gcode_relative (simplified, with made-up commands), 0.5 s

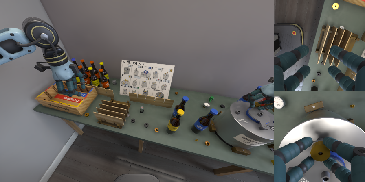R 447 -634 954, 1 0 -100, -51 -86 0, 14, tips 18 -18 131, 19 13 129, -19 15 130, -19 -16 131. L 439 262 1071, 0 0 -100, 100 0 0, 30, tips 18 23 131, 19 -23 131, -19 -23 131, -19 23 131. Base. Head 0 45. Camera 137 -2 1369, 70 0 -71, 0 -100 0

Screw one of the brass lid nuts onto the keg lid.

T1 G91 G1 X-0.4 Y0.1 Z0.2 A0.0 B0.0 C0.0 S27.3
T1 M100 (thumb) 0.2 -1.5 -1.2
T1 M100 (index) 0.0 1.6 -0.6
T1 M100 (middle) 0.0 4.0 -0.1
T1 M100 (ring) 0.0 -4.0 -0.5
T2 G91 G1 X-0.5 Y0.1 Z0.2 A0.0 B0.0 C0.0 S31.0
